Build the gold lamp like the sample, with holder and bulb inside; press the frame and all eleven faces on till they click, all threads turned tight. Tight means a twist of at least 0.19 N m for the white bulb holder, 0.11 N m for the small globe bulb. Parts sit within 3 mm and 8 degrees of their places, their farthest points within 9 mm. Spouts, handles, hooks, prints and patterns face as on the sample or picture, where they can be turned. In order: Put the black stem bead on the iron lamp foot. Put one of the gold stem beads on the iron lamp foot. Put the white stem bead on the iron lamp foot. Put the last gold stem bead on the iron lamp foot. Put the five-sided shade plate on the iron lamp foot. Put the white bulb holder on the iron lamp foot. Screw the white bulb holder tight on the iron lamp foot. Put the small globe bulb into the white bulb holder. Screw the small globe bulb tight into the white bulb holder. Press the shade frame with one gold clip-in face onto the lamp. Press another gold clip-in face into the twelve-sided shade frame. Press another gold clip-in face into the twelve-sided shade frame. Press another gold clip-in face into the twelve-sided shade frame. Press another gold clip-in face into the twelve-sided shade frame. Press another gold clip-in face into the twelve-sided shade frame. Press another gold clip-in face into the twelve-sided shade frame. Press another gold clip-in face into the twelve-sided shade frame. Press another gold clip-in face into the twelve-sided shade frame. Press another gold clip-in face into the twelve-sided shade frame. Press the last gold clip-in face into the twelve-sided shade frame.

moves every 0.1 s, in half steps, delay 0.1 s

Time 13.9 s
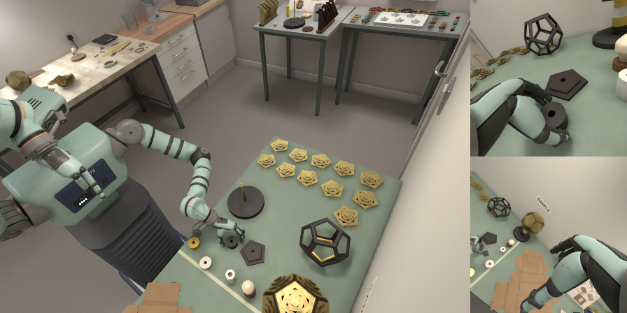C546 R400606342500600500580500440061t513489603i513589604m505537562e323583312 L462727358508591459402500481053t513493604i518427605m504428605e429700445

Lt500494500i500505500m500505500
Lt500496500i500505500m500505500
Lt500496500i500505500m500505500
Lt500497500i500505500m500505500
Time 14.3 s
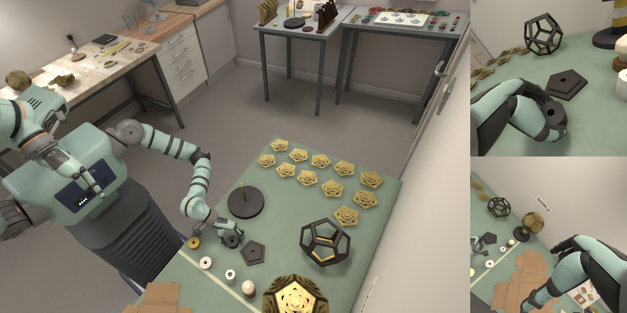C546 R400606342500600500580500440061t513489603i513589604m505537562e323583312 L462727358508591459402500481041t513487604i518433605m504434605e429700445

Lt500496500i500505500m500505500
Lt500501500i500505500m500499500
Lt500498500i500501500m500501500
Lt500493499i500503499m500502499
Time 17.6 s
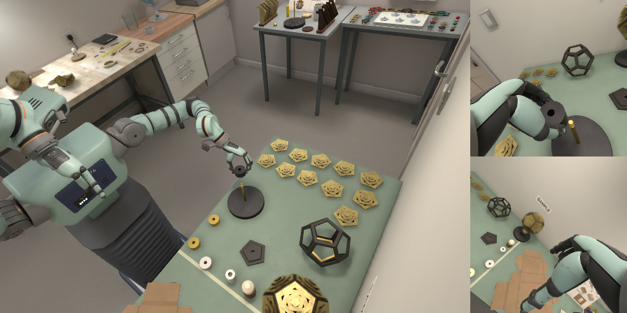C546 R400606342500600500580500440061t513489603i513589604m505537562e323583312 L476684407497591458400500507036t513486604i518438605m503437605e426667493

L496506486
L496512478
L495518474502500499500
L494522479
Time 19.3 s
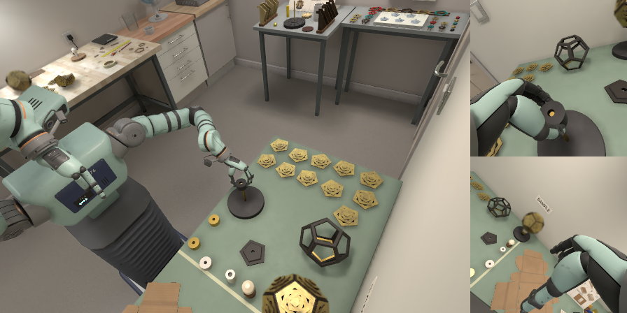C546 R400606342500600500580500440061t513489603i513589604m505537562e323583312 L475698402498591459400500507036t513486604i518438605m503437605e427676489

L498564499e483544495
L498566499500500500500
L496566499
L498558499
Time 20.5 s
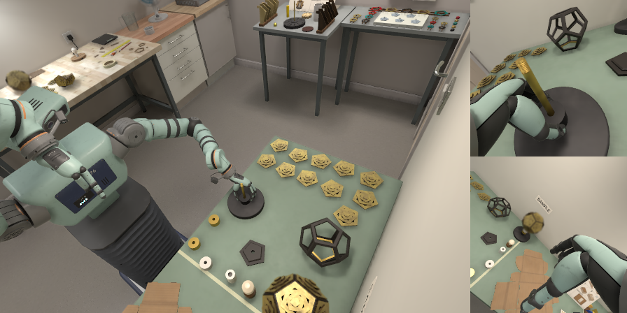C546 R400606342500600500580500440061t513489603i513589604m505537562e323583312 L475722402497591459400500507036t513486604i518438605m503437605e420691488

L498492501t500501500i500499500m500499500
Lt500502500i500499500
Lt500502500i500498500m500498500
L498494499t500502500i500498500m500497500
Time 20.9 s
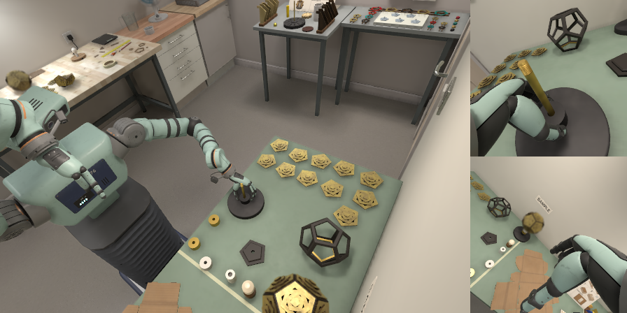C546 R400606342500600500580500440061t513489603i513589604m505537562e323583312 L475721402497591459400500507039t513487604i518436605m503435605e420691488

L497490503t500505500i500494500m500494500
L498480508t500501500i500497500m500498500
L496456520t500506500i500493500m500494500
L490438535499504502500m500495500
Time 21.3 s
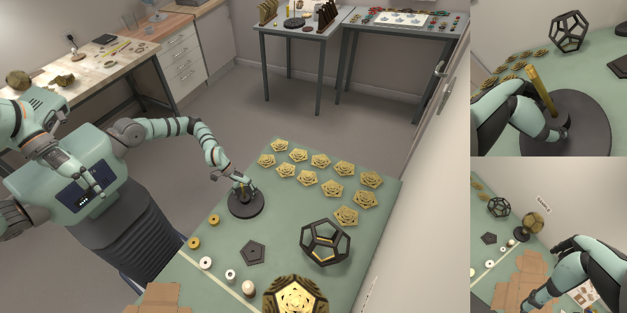C546 R400606342500600500580500440061t513489603i513589604m505537562e323583312 L475718403497591459400500507046t513490604i518432605m503431605e420689489

L465446550501514502500
L437464552503522503500i500498500
L416480525503530503500
L411490491503538503500
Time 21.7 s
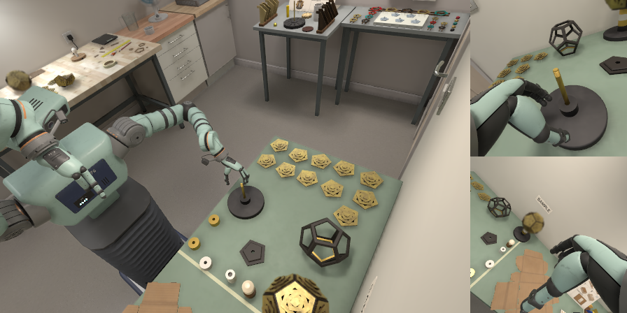C546 R400606342500600500580500440061t513489603i513589604m505537562e323583312 L466709413491592461402499519056t513495605i518427605m503426605e415677501

L420498460501544504500e503498497
L432500439501546504500e524508476
L446500428499548504500e539514459
L452500421499550504500e546520449
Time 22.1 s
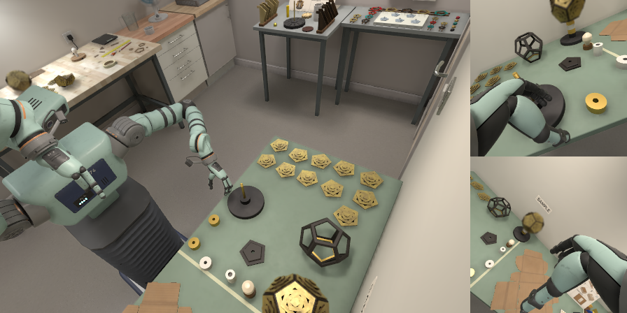C546 R400606342500600500580500440061t513489603i513589604m505537562e323583312 L449709404477592467413496549056t513495605i518427605m503426605e415675501

L456500416498550501500e549528437
L459500411496548501500e547538426
L459502405494542500500e544546415
L459504398494538498500e538546405
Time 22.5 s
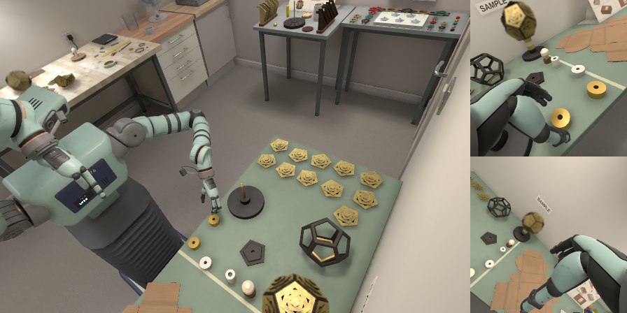C546 R400606342500600500580500440061t513489603i513589604m505537562e323583312 L440710386466591476436496577056t513495605i518427605m503426605e425681488

L461510399496532499500e530546398
L463512404496524499500
L470514433497516497500
L481512465497508497500
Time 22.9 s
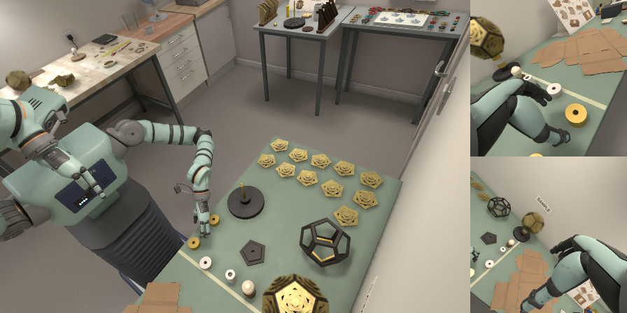C546 R400606342500600500580500440061t513489603i513589604m505537562e323583312 L432713365462591482454499589056t513495605i518427605m503426605e432690467

L489506486
L495500496
hold
hold
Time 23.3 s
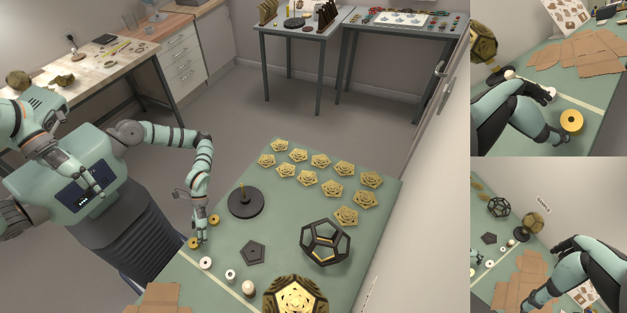C546 R400606342500600500580500440061t513489603i513589604m505537562e323583312 L431714363462591481456500590056t513495605i518427605m503426605e432693463

hold
hold
L493504496
L489514495
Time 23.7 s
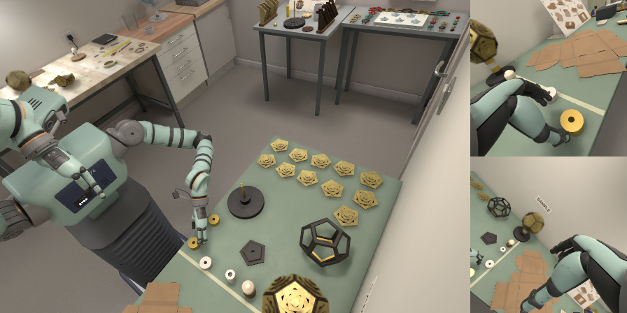C546 R400606342500600500580500440061t513489603i513589604m505537562e323583312 L431714362462591481456500590056t513495605i518427605m503426605e432693463

L484526491
L479536488
L481534488500502500500
L481530492
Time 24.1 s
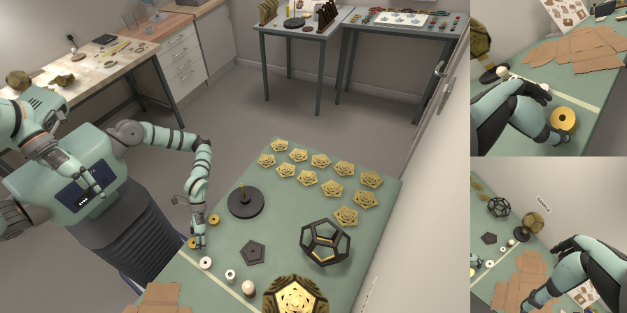C546 R400606342500600500580500440061t513489603i513589604m505537562e323583312 L427721360462591481456500590056t513495605i518427605m503426605e429697462

L487522496
L490514497
L494506498
hold
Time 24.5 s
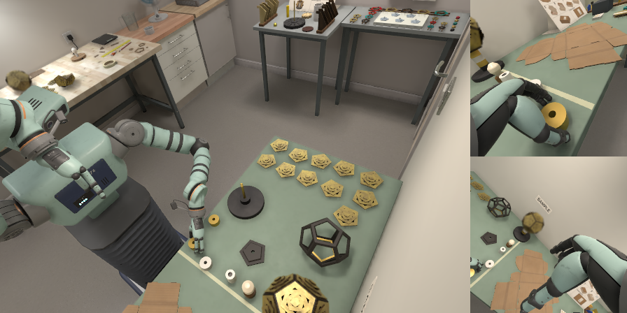C546 R400606342500600500580500440061t513489603i513589604m505537562e323583312 L425726359462591482457500590056t513495605i518427605m503426605e427700461

hold
Lt500497500i500502500m500503500
Lt500495500i500505500m500505500
Lt500495500m500505500
Lt500495500i500505500m500505500
Lt500496500i500505500m500505500
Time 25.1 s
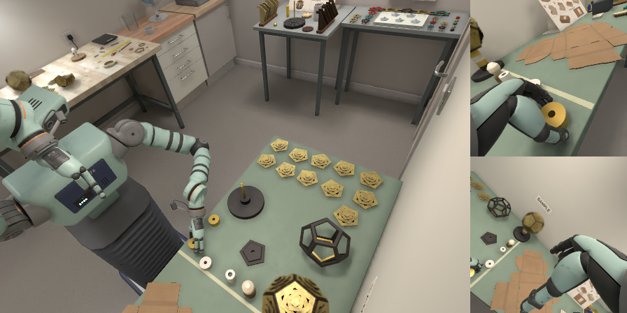C546 R400606342500600500580500440061t513489603i513589604m505537562e323583312 L425726359462591482457500590048t513491605i518430605m503430605e427700461

Lt500496500i500505500m500505500
Lt500496500i500505500m500505500
Lt500496500i500505500m500505500
Lt500501500i500505500m500500499
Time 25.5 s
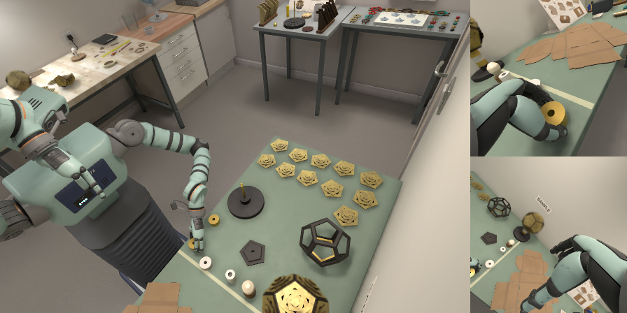C546 R400606342500600500580500440061t513489603i513589604m505537562e323583312 L425726359462591482457500590039t513488605i518436605m503435606e427700461

Li500503500m500499500
Lt500495499m500502499
Lt500489499i500504499m500504500
Lm500504499
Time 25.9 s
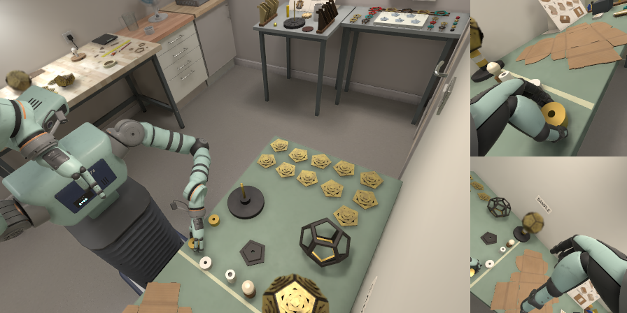C546 R400606342500600500580500440061t513489603i513589604m505537562e323583312 L425726359462591482457500590039t513489605i518439606m503436605e427700461

Li500505499m500504499
hold
hold
L498492499
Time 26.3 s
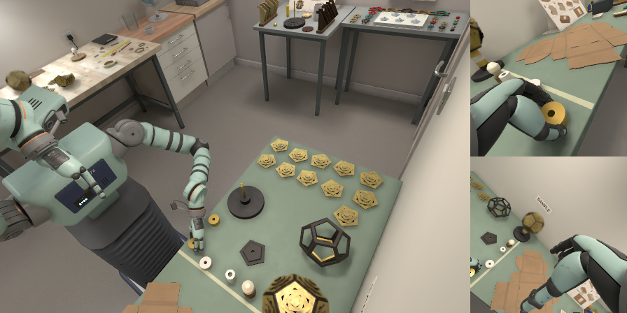C546 R400606342500600500580500440061t513489603i513589604m505537562e323583312 L425726359462591482457500590036t513487605i518439605m503437605e427700461

L499482502
L510462509
L525442520
L543430538e525454528
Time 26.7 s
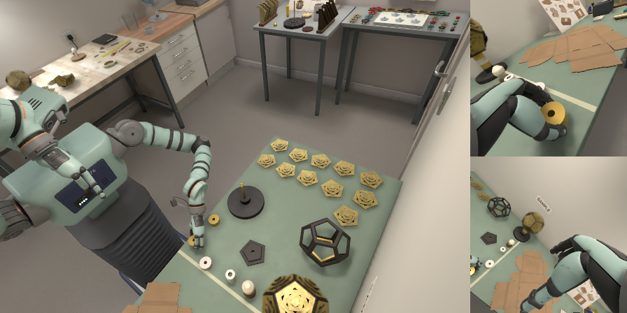C546 R400606342500600500580500440061t513489603i513589604m505537562e323583312 L427721360462591482457500590036t513487605i518439605m503437605e429698461

L562428551e522446540
L571432558e519442543
L574434561e513444541
L574438561e508448538
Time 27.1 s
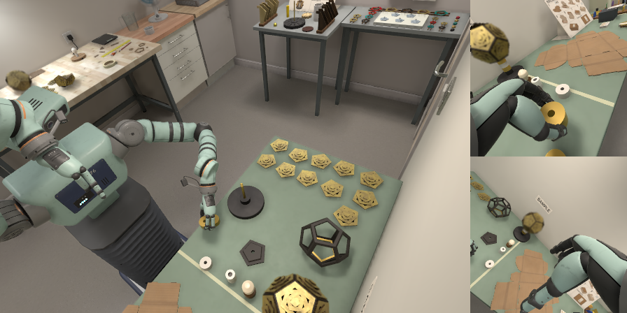C546 R400606342500600500580500440061t513489603i513589604m505537562e323583312 L441706372462591482457500590036t513487605i518439605m503437605e434686470

L574440561e506452531
L576442562e503456524
L577444564e505460518
L577446564e507462510
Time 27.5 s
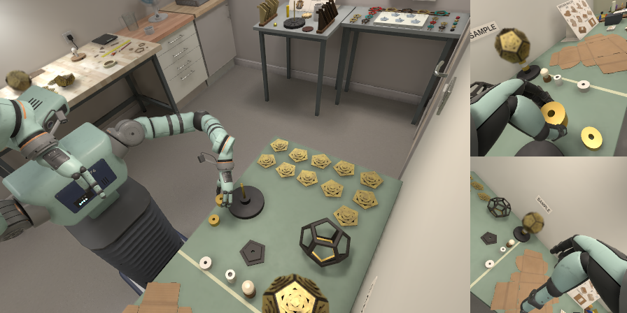C546 R400606342500600500580500440061t513489603i513589604m505537562e323583312 L459693386462591481457500590036t513487605i518439605m503437605e435675478

L576450562e507466504
L574458561e509472496
L567472557
L540490535
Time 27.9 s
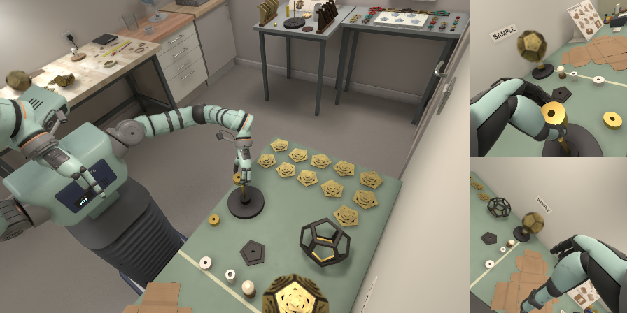C546 R400606342500600500580500440061t513489603i513589604m505537562e323583312 L476684400462590481457501590036t513487605i518439605m503437605e436667480

L515502513
hold
hold
Lt501491499i499505499
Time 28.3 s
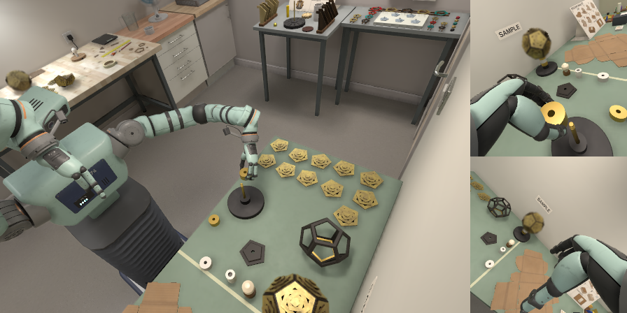C546 R400606342500600500580500440061t513489603i513589604m505537562e323583312 L481684403462590481457500590036t513487605i518439605m503437605e437666479

hold
hold
hold
L492502498
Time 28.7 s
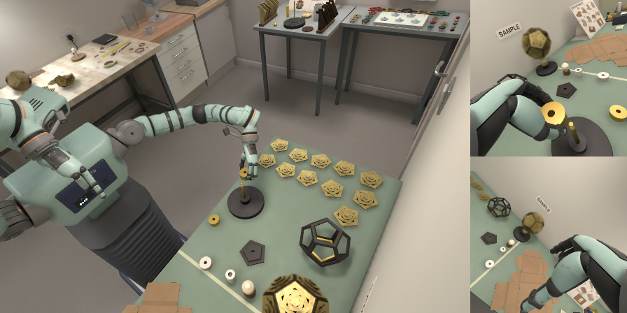C546 R400606342500600500580500440061t513489603i513589604m505537562e323583312 L481684403462591482457500590036t513487605i517439605m503437605e437666479

L485506496
L475514493
L471520492
L478522496
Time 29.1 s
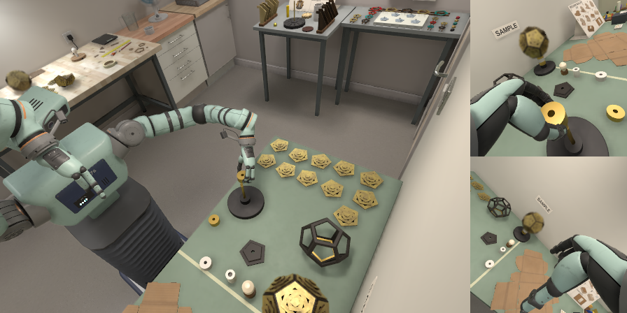C546 R400606342500600500580500440061t513489603i513589604m505537562e323583312 L477687402462591482457500590036t513487605i517439605m503437605e436668480

L488522499502500501500
L494520498
L496518499
L496512499
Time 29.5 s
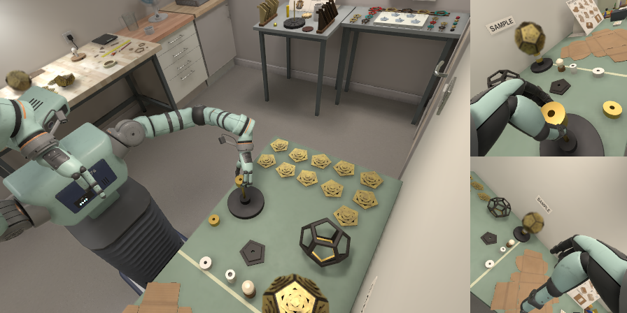C546 R400606342500600500580500440061t513489603i513589604m505537562e323583312 L475693402462591482457499590036t513487605i517439605m503437605e434670482

L496506499
hold
hold
hold
L498508499
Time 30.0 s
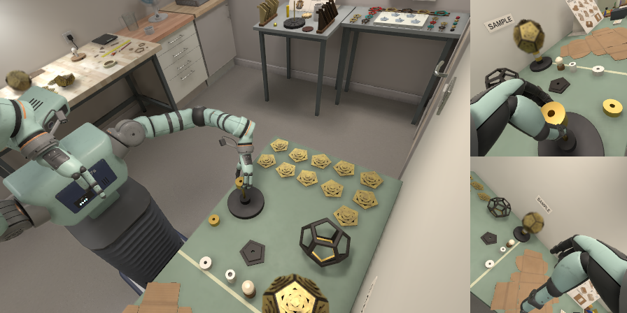C546 R400606342500600500580500440061t513489603i513589604m505537562e323583312 L475695401462591482457499590036t513487605i517439605m503437605e434672482

L498526501
L496546501
L496562499501500498500
L498568501
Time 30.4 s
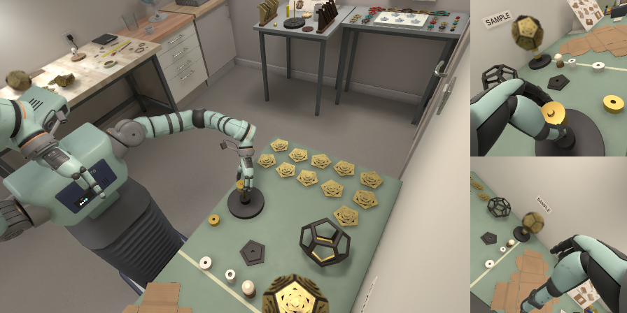C546 R400606342500600500580500440061t513489603i513589604m505537562e323583312 L475701401462591482457499590036t513487605i517439605m503437605e433675481

L498566501
L496546499t499491499
L496524499
L496508501
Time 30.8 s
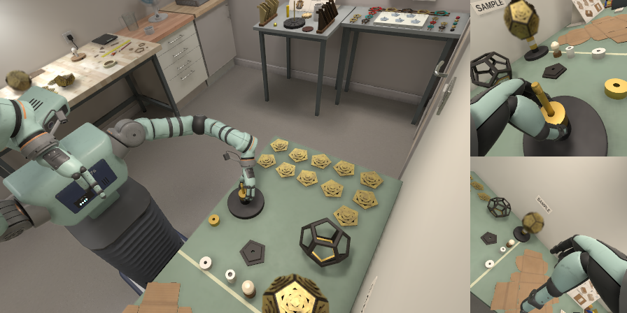C546 R400606342500600500580500440061t513489603i513589604m505537562e323583312 L475715401462591483457499590036t513487605i517439605m503437605e430683480

hold
hold
L498494499t500493499i500504499m500503499
Lt500498500i500501500m500501500
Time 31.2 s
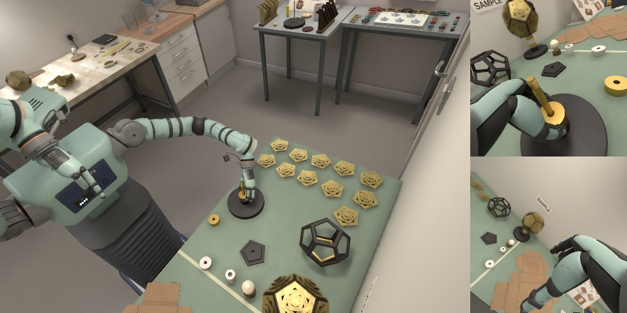C546 R400606342500600500580500440061t513489603i513589604m505537562e323583312 L475716401462591483457499590036t512487605i517439605m503437605e430683480

L499494502t500501500i500499500m500499500
Lt500501500i500499500m500499500
Lt500502500i500498500m500498500
L498494499t500503500i500498500m500498500
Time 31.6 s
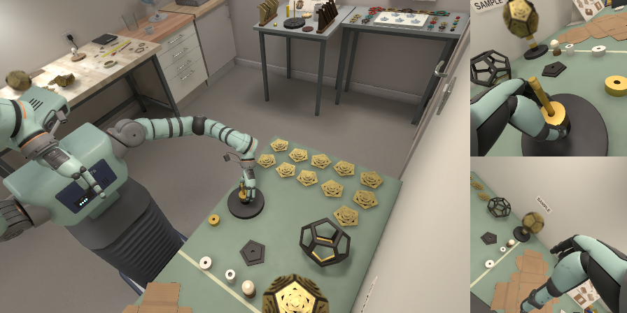C546 R400606342500600500580500440061t513489603i513589604m505537562e323583312 L475716402462591483457499590039t512488605i517437605m503435605e430683480

L500488500t500505500i500493500m500495500
L503478503498500499500t500501500i500496500m500498500
L512452508t500505500i500492500m500493500
L516428511
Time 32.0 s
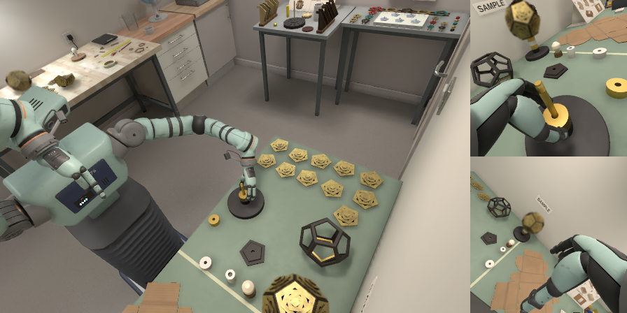C546 R400606342500600500580500440061t513489603i513589604m505537562e323583312 L476713402462591482457500590047t512491605i517432605m503432605e430682480

L487434496499498502500
L451452475499494504500e496488513
L427474452496492505500
L416492430496490505500
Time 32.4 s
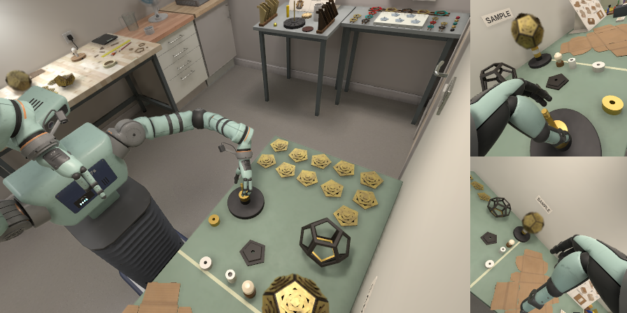C546 R400606342500600500580500440061t513489603i513589604m505537562e323583312 L471701399462590480454500589056t512495605i517427605m503427605e432676483

L421504414496488505500
L432506405497486503500
L442508398498484501500e519530441
L448510393500484500500e520536423
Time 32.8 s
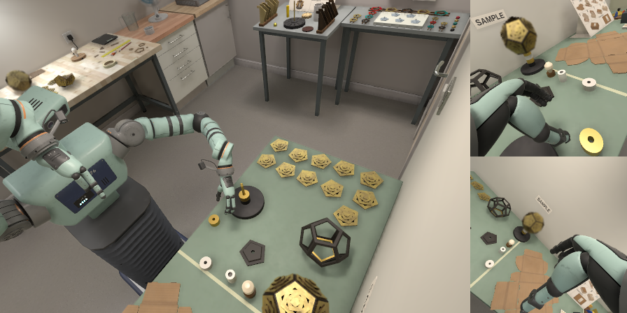C546 R400606342500600500580500440061t513489603i513589604m505537562e323583312 L455702380461589475446500584056t512495605i517427605m503426605e433679479

L455514389501486498500e521534408
L462518389503488497500e517532399
L466528396504490495500
L471538408502492494500
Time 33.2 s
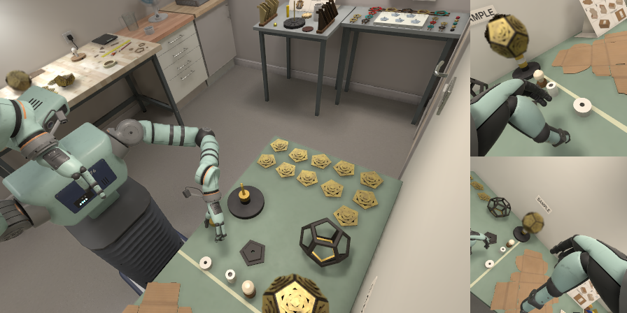C546 R400606342500600500580500440061t513489603i513589604m505537562e323583312 L447706356465590473437499578056t512495605i517427605m503426605e437686460

L477536437501494496500
L484528470
L490514491
L496502499
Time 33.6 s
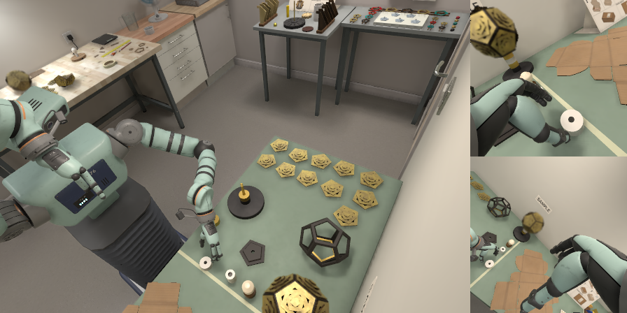C546 R400606342500600500580500440061t513489603i513589604m505537562e323583313 L443714345467591473435499576056t512495605i517427605m503426605e436691447

L498498499
hold
hold
hold
L495504496
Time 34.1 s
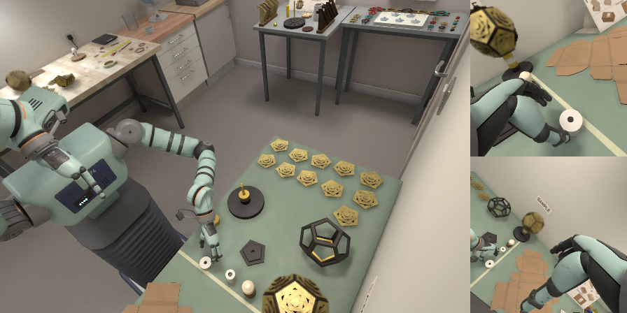C546 R400606342500600500580500440061t513489603i513589604m505537562e323583312 L443714344468591473435499576056t512495605i517427605m503426605e436692446

L492514493
L487528488
L484536485
L484536485499500498500
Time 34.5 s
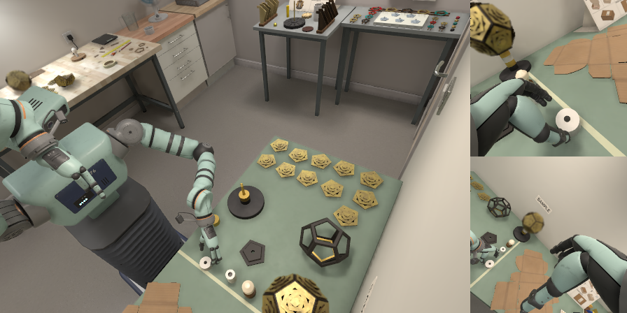C546 R400606342500600500580500440061t513489603i513589604m505537562e323583312 L441718343468591473435499576056t512495605i517427605m503426605e434694445

L487530488
L488522492
L492514498
L496506499
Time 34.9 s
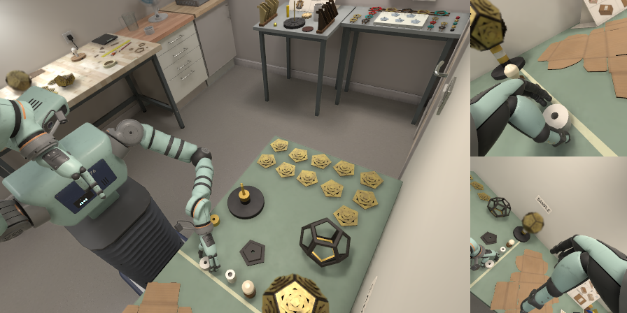C546 R400606342500600500580500440061t513489603i513589604m505537562e323583313 L439725340468591472435500576056t512495605i517427605m503426605e431698443

hold
hold
Lt500498500i500502500m500503500
Lt500496500i500504500m500505500
Li500504500
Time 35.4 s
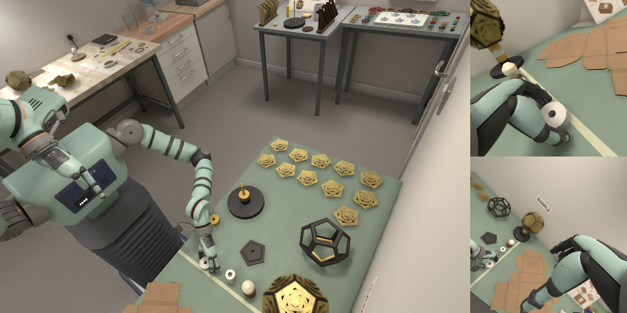C546 R400606342500600500580500440061t513489603i513589604m505537562e323583312 L438727340468591472435500576056t512495605i517427605m503427605e431699443

Lt500496500i500504500m500505500
Lt500496500i500505500m500505500
Lt500496500i500505500m500505500
Lt500496500i500505500m500505500
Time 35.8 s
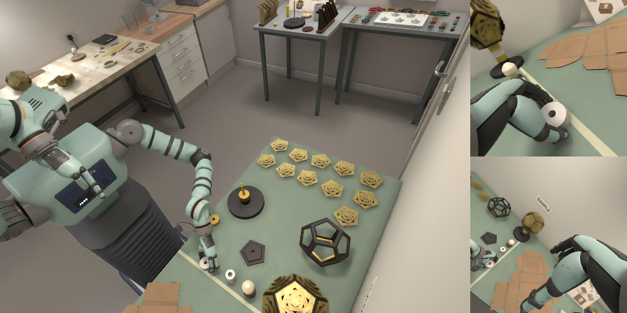C546 R400606342500600500580500440061t513489603i513589604m505537562e323583312 L438727340468591472435501576045t513491605i517432605m503433605e431699443

Lt500496500i500505500m500505500
Lt500496500i500505500m500505500
Lt500501500i500506500m501500500
Lt500497499i500502499m500501499
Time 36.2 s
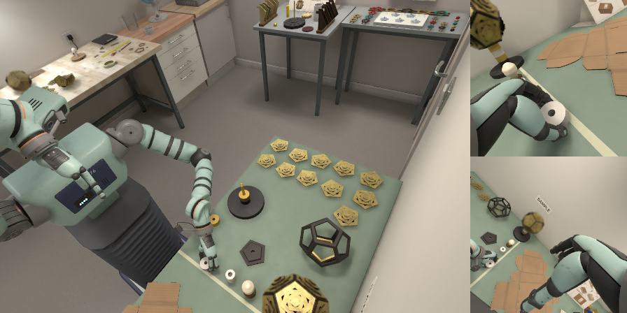C546 R400606342500600500580500440061t513489603i513589604m505537562e323583312 L438727340468591472435501576038t513488605i517438606m503438606e431699443

Lt500492499i500503499m500502499
Lt501490499
Lt501493500i500502500
Li500503500m500503500
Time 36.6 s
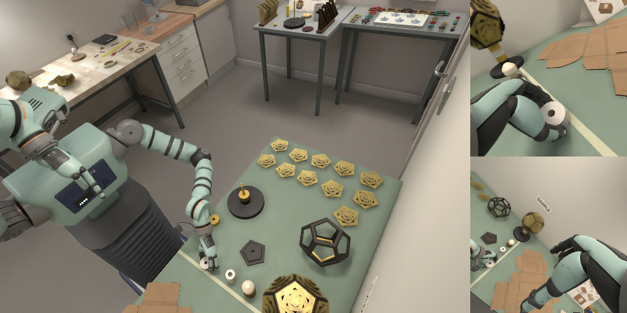C546 R400606342500600500580500440061t513489603i513589604m505537562e323583312 L438727340468591472435501576036t512487604i518439605m503438605e431699443

hold
Lt500494499i500504499
hold
L498490501
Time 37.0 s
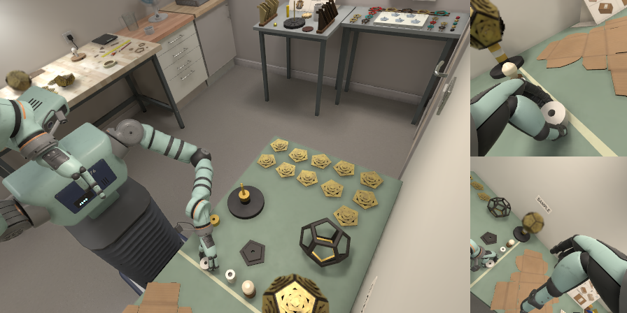C546 R400606342500600500580500440061t513489603i513589604m505537562e323583313 L438727340468591472435501576036t513487605i518438605m503438606e431699443

L499482504
L508460515
L520438533
L533430558
